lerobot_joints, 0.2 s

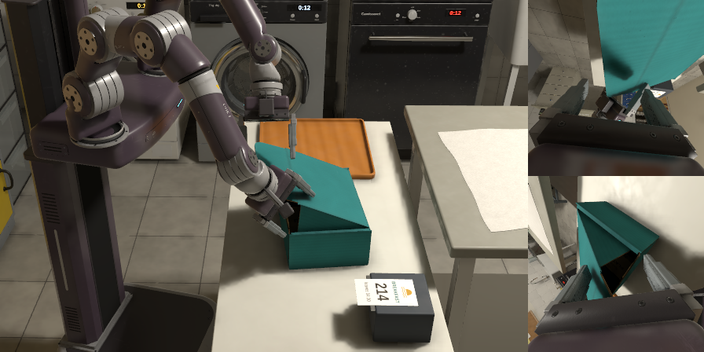R joints 24 27 40 79 -117 -45 -39, 520 -241 136, 37 52 -77, -45 -62 -64, 94. L joints -34 21 28 85 50 27 -84, 447 -168 224, 17 -54 -83, 97 24 4, 94. Torso joints 719. Base. Camera 777 -1438 986, -22 82 -53, 97 26 0
{"right_j1.pos": 24.1, "right_j2.pos": 26.9, "right_j3.pos": 40.1, "right_j4.pos": 79.1, "right_j5.pos": -116.9, "right_j6.pos": -45.0, "right_j7.pos": -39.4, "right_grip.pos": 100, "left_j1.pos": -34.2, "left_j2.pos": 21.0, "left_j3.pos": 27.6, "left_j4.pos": 84.7, "left_j5.pos": 49.6, "left_j6.pos": 27.4, "left_j7.pos": -83.6, "left_grip.pos": 100, "t1.pos": 719.4, "forward.pos": 0.0, "left.pos": 0.0, "turn_left.pos": 0.0}

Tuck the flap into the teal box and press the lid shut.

{"right_j1.pos": 24.1, "right_j2.pos": 26.9, "right_j3.pos": 40.1, "right_j4.pos": 79.1, "right_j5.pos": -117.0, "right_j6.pos": -44.9, "right_j7.pos": -39.2, "right_grip.pos": 100, "left_j1.pos": -34.2, "left_j2.pos": 20.8, "left_j3.pos": 28.0, "left_j4.pos": 84.6, "left_j5.pos": 50.4, "left_j6.pos": 27.2, "left_j7.pos": -84.4, "left_grip.pos": 100, "t1.pos": 719.4, "forward.pos": 0.0, "left.pos": -0.1, "turn_left.pos": 0.0}
